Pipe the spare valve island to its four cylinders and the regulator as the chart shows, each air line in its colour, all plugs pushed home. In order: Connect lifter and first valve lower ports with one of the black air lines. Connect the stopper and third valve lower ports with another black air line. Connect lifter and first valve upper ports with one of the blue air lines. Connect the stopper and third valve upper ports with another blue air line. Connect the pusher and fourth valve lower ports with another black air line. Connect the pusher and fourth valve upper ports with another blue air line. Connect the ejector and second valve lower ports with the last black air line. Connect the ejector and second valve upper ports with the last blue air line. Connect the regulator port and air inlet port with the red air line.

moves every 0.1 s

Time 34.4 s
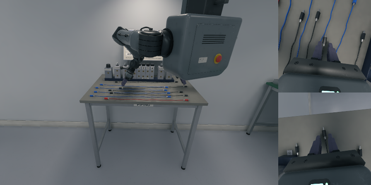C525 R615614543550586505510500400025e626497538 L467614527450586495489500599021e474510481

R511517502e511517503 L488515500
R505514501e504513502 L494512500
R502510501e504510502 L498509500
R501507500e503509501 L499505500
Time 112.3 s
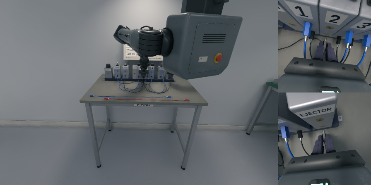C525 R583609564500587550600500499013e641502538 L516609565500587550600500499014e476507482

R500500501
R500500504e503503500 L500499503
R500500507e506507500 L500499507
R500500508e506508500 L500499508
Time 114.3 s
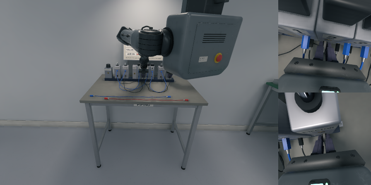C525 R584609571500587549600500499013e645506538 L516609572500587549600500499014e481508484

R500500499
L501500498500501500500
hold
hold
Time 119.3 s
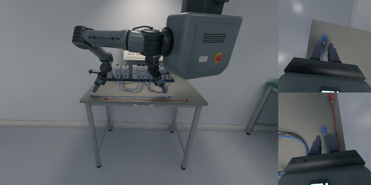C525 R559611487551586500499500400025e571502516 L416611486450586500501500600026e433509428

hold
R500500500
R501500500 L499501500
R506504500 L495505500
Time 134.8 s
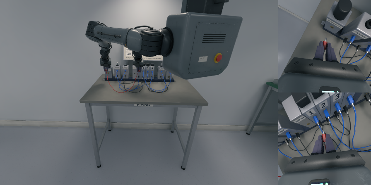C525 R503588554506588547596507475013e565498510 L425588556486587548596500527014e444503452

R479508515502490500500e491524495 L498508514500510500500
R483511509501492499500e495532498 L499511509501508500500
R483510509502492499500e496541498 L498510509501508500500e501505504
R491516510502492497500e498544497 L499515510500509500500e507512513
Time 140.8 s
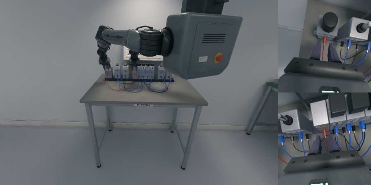C525 R494586565500587550600501499025e569531512 L424586566500586551600501499026e452508463

R503460489500499501500e499491502 L498460488
R502483496e496486501 L499483495
R501497498e494481500
Re494479500
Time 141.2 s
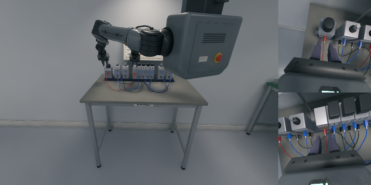C525 R494579563498586550600502500025e568526513 L424579564500586550600501499026e449501459

R500499500e495481500 L500500500
Re496484499
Re496485498
Re496486499
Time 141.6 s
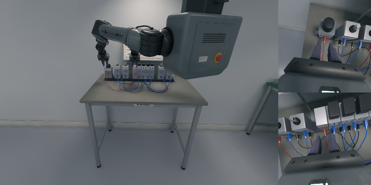C525 R494579563499586550600502500025e566518512 L424579564500586550600500499026e449501459

Re497487499
Re497487497
Re497488498
Re497488497
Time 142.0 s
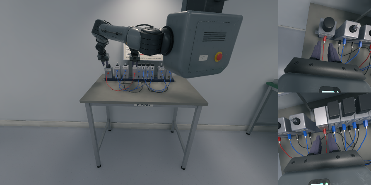C525 R494579563499587550600502500025e565513511 L424579564500586550600500499026e449501459

Re497486497
Re498487497 Le500503499
Re499488497
Re498488496
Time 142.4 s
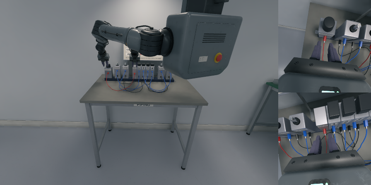C525 R495579563499587550600502500025e564508510 L424579564500587550600500499026e449501459

Re498484495
R500500499500500500525e499485496 L499501499500500500525
R509494490e510479508 L492494490
R520485477e523471520 L479485477
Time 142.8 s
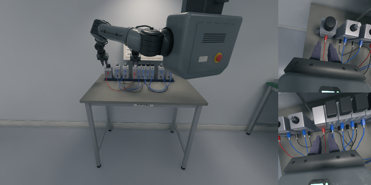C525 R497577560499586550600502500028e565500510 L421577561500586550600501499026e448500457

R530486467500500499500e528468521 L468487467
R536496462e523465512 L462498462
R534503468499501498500e518472506 L466505467500501499500
R525504478e510483502 L476504478
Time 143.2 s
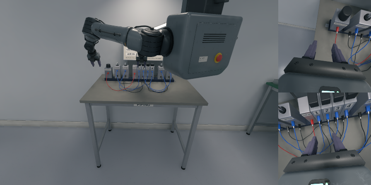C525 R510575547500586550600500499050e576486516 L407576547501586550600500498051e441499446

R512502488e505490500 L488501490500500500500
L496501496
hold
hold
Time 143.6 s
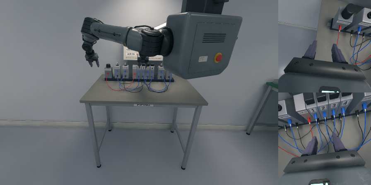C525 R513576544501587550600499499050e577483516 L404576545501586550600500498051e440499444

hold
hold
hold
hold
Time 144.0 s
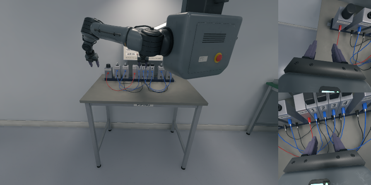C525 R513576544501587550600499499050e577483516 L404576545501586550600500498051e440499444

hold
hold
hold
hold
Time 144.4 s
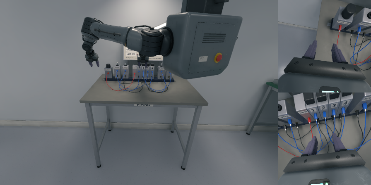C525 R513576544501587550600499499050e577483516 L404576545501586550600500498051e440499444

done
